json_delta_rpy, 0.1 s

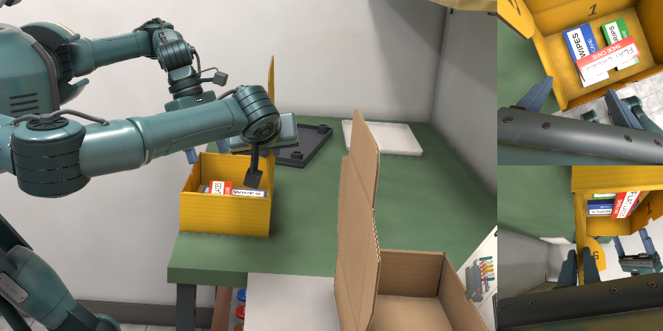R 550 -8 958, 7 85 -53, -98 -5 -21, 10. L 410 165 888, 39 -20 -90, -50 -86 -3, 85. Base. Camera 632 -1109 1293, -10 94 -32, 99 12 5

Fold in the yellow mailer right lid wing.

{"right": {"position": {"x": 1.0, "y": -3.0, "z": 2.1}, "rotation": {"roll": -0.5, "pitch": 0.0, "yaw": 0.0}, "grip": 0.23}}
